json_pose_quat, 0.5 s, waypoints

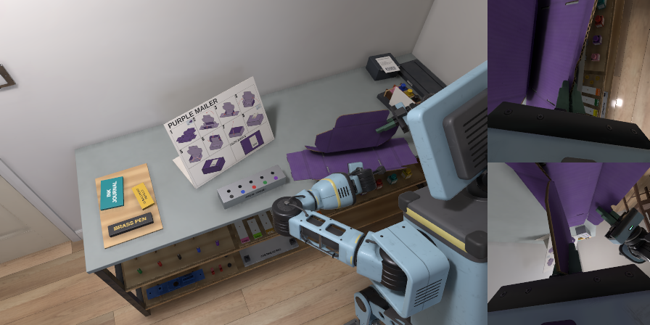R 583 -107 149, 18 84 -51, -98 22 1, 2. L 494 45 34, 56 -31 -77, -76 17 -63, 3. Base. Camera -79 693 1184, 56 -19 -81, -37 -93 -4
{"right": {"position": [0.583, -0.107, 0.149], "rotation": [0.381, -0.542, 0.680, 0.313], "gripper": 0.002}, "left": {"position": [0.494, 0.045, 0.034], "rotation": [0.142, -0.565, 0.751, -0.310], "gripper": 0.003}, "base": [0.000, 0.000, 0.000]}

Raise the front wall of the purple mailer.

{"right": {"position": [0.582, -0.108, 0.126], "rotation": [0.368, -0.547, 0.681, 0.319], "gripper": 0.000}, "left": {"position": [0.499, 0.049, 0.032], "rotation": [0.142, -0.576, 0.744, -0.306], "gripper": 0.000}}
